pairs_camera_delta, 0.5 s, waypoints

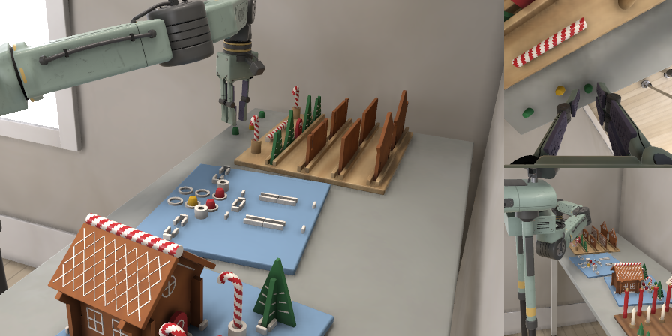R -38 -126 1337, -4 92 40, -77 23 -60, 29. Base. Camera 474, 3 -91 -40

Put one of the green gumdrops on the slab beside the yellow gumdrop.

position x=+0 y=+22 z=+9 | base forward=+0 left=+0 turn_left=+0.0
